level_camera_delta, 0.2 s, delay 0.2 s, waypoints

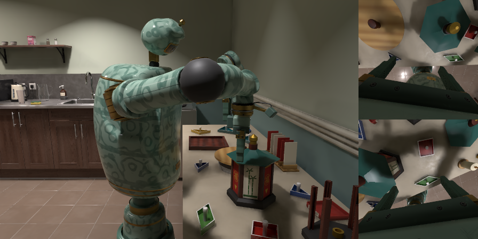R 192 266 783, 0 100 0, -27 0 -96, 110. L 193 198 1041, 0 100 0, -27 0 -96, 110. Base. Camera 509, 0 20 98, 100 1 0

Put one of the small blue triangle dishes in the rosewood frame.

R505510495500500500460 L510505495500500500460 B500500500
